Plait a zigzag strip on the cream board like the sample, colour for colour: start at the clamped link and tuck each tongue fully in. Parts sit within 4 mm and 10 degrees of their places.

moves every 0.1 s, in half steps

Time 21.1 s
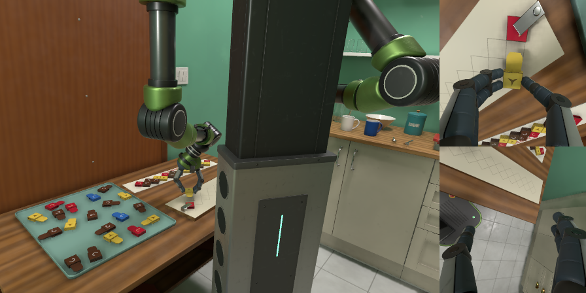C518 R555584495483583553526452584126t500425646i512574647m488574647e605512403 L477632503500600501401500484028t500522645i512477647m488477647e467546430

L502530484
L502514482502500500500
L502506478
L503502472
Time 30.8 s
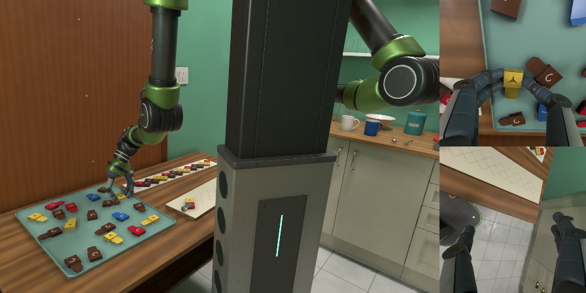C518 R555584495483583553526452584126t500425646i512574647m488574647e605512403 L411639500500600500431500428029t500523645i512478646m488478646e462545446

L502486500
L504472500
L518454498500494500500
L540446498500488500500
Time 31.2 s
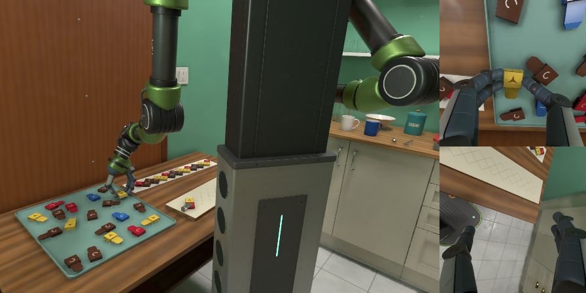C518 R555584495483583553526452584126t500425646i512574647m488574647e605512403 L412635500500600500432500427029t500523645i512478646m488478646e463546445

L580446496502476500500
L614452494504466502500
L638464492510458503500
L648476489517456504500
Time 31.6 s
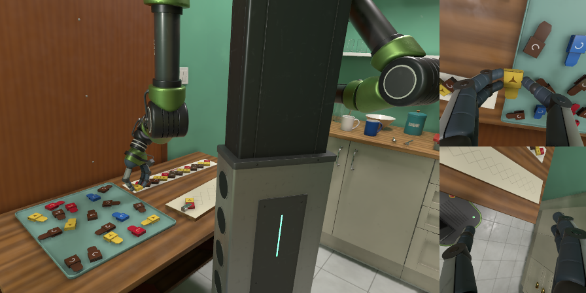C518 R555584495483583553526452584126t500425646i512574647m488574647e605512403 L430627500498600504447502415029t500523645i512478646m488478646e468546437

L649484487522454502500
L649490487524454498500
L650494489521454490500
L650498489516454484500
